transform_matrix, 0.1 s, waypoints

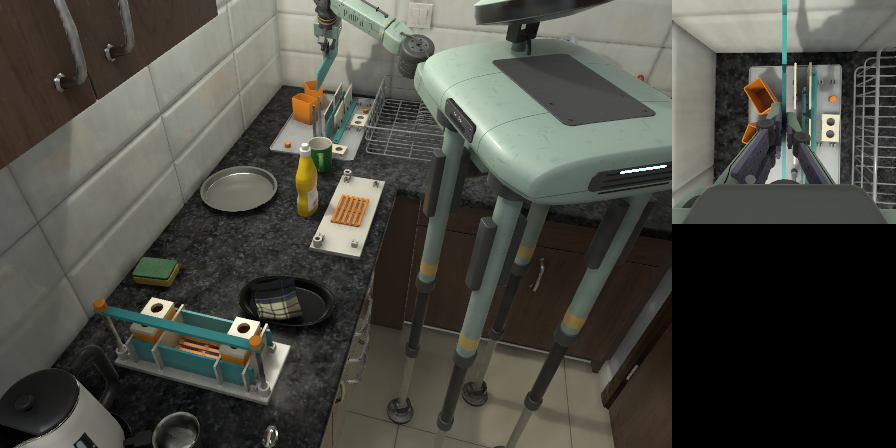R 935 232 246, 39 -10 -92, -44 -89 -9, 4. Base. Camera -719 579 907, 74 -17 -65, -22 -98 0
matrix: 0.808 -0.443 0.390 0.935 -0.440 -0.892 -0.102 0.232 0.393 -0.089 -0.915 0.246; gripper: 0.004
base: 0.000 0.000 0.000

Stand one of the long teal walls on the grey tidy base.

matrix: 0.808 -0.443 0.388 0.911 -0.440 -0.892 -0.104 0.230 0.392 -0.087 -0.916 0.263; gripper: 0.000
